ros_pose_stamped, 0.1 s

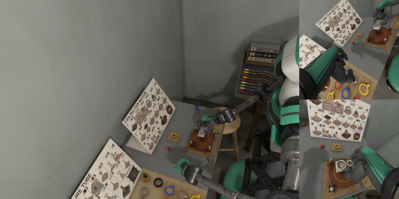R 406 17 130, 18 24 -95, 85 -52 2, 8, tips 18 30 107, 18 62 108, 6 45 62, -10 42 56, -22 42 51. L 402 321 187, -11 -15 -98, -81 58 1, 22, tips 16 -22 107, 17 -72 107, 6 -44 74, -10 -40 66, -22 -39 60. Base. Camera 238 836 1235, 37 -62 -70, -91 -39 -13
right_pose: {position: {x: 0.4057, y: 0.0166, z: 0.1298}, orientation: {x: -0.862, y: -0.483, z: -0.137, w: 0.064}}
right_gripper: {position: 0.0084}
right_thumb: {thumb_x: 0.0176, thumb_y: 0.0304, thumb_z: 0.1065}
right_index: {index_x: 0.0177, index_y: 0.0624, index_z: 0.1081}
right_middle: {middle_x: 0.0061, middle_y: 0.0452, middle_z: 0.0625}
right_ring: {ring_x: -0.0099, ring_y: 0.0423, ring_z: 0.0559}
right_little: {little_x: -0.0219, little_y: 0.0422, little_z: 0.0510}
left_pose: {position: {x: 0.4018, y: 0.3211, z: 0.1871}, orientation: {x: 0.455, y: -0.886, z: 0.039, w: 0.084}}
left_gripper: {position: 0.0216}
left_thumb: {thumb_x: 0.0162, thumb_y: -0.0215, thumb_z: 0.1066}
left_index: {index_x: 0.0166, index_y: -0.0723, index_z: 0.1074}
left_middle: {middle_x: 0.0063, middle_y: -0.0439, middle_z: 0.0739}
left_ring: {ring_x: -0.0098, ring_y: -0.0403, ring_z: 0.0663}
left_little: {little_x: -0.0216, little_y: -0.0390, little_z: 0.0597}
base: {forward: 0.0000, left: 0.0000, turn_left: 0.000}

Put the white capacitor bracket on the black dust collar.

right_pose: {position: {x: 0.4058, y: 0.0167, z: 0.1245}, orientation: {x: -0.862, y: -0.483, z: -0.137, w: 0.064}}
right_gripper: {position: 0.0000}
right_thumb: {thumb_x: 0.0180, thumb_y: 0.0370, thumb_z: 0.1032}
right_index: {index_x: 0.0199, index_y: 0.0542, index_z: 0.1045}
right_middle: {middle_x: 0.0061, middle_y: 0.0444, middle_z: 0.0630}
right_ring: {ring_x: -0.0104, ring_y: 0.0417, ring_z: 0.0565}
right_little: {little_x: -0.0214, little_y: 0.0418, little_z: 0.0513}
left_thumb: {thumb_x: 0.0167, thumb_y: -0.0216, thumb_z: 0.1066}
left_index: {index_x: 0.0165, index_y: -0.0723, index_z: 0.1073}
left_middle: {middle_x: 0.0063, middle_y: -0.0437, middle_z: 0.0735}
left_ring: {ring_x: -0.0099, ring_y: -0.0403, ring_z: 0.0657}
left_little: {little_x: -0.0214, little_y: -0.0390, little_z: 0.0598}
base: {forward: 0.0000, left: -0.0002, turn_left: 0.000}
